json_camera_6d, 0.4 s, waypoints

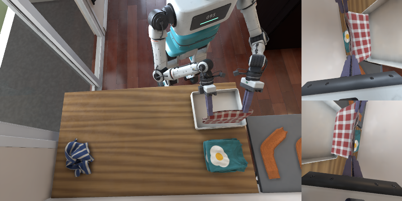R 324 68 891, 21 93 32, -2 33 -94, 4. L 510 51 882, -4 94 33, 2 -33 94, 4. Base. Camera 1899, -7 -30 -95
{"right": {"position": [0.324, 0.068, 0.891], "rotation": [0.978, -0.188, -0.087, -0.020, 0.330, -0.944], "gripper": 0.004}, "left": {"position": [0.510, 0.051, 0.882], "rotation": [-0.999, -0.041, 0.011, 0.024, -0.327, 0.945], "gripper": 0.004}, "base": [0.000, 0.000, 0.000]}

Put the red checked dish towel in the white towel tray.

{"right": {"position": [0.329, 0.081, 0.940], "rotation": [0.978, -0.185, -0.095, -0.016, 0.388, -0.922], "gripper": 0.004}, "left": {"position": [0.515, 0.066, 0.931], "rotation": [-0.999, -0.039, 0.001, 0.016, -0.383, 0.924], "gripper": 0.005}, "base": [0.000, 0.000, 0.000]}
